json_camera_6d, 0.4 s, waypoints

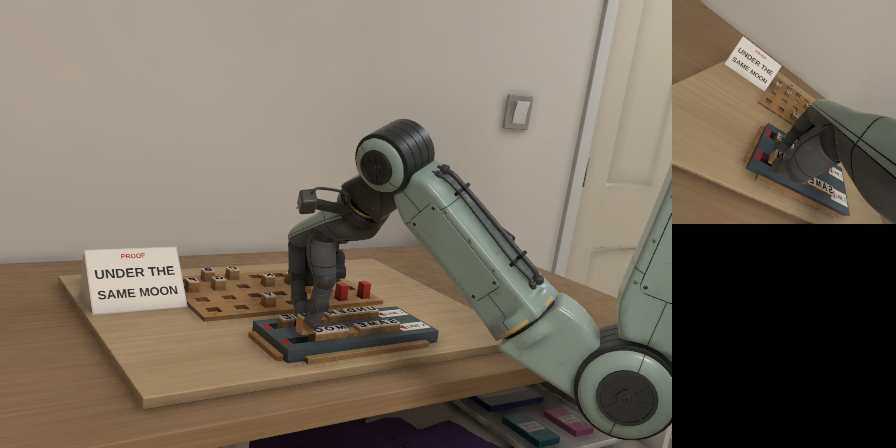R -37 113 948, -13 96 23, -46 -26 85, 4, tips 20 40 149, 22 72 151, 8 54 76, -13 52 68. Camera 398, 12 -97 -22
{"arm": {"position": [-0.037, 0.113, 0.948], "rotation": [-0.881, -0.007, -0.473, -0.455, -0.262, 0.851], "gripper": 0.004, "thumb": [0.020, 0.040, 0.149], "index": [0.022, 0.072, 0.151], "middle": [0.008, 0.054, 0.076], "ring": [-0.013, 0.052, 0.068]}}

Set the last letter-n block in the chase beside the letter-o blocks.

{"arm": {"position": [-0.037, 0.126, 0.952], "rotation": [-0.881, -0.007, -0.474, -0.450, -0.297, 0.842], "gripper": 0.000, "thumb": [0.021, 0.051, 0.146], "index": [0.023, 0.060, 0.147], "middle": [0.008, 0.053, 0.076], "ring": [-0.013, 0.052, 0.068]}}
